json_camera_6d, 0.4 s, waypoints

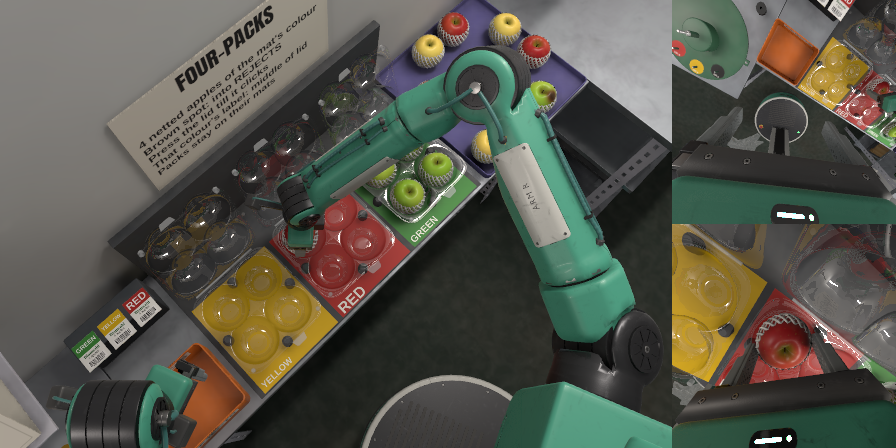R -73 19 1186, -6 30 95, 1 -95 30, 74. L -209 255 745, 1 33 95, 40 -87 30, 110. Base. Camera 1193, 0 -32 -95
{"right": {"position": [-0.073, 0.019, 1.186], "rotation": [-0.998, -0.028, -0.058, 0.009, -0.954, 0.300], "gripper": 0.074}, "left": {"position": [-0.209, 0.255, 0.745], "rotation": [-0.917, -0.376, 0.136, 0.400, -0.867, 0.296], "gripper": 0.110}, "base": [0.000, 0.000, 0.000]}

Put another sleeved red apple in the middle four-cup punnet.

{"right": {"position": [-0.073, 0.019, 1.186], "rotation": [-0.998, -0.028, -0.058, 0.009, -0.954, 0.300], "gripper": 0.094}, "left": {"position": [-0.209, 0.255, 0.745], "rotation": [-0.917, -0.376, 0.136, 0.400, -0.867, 0.296], "gripper": 0.110}, "base": [0.000, 0.000, 0.000]}
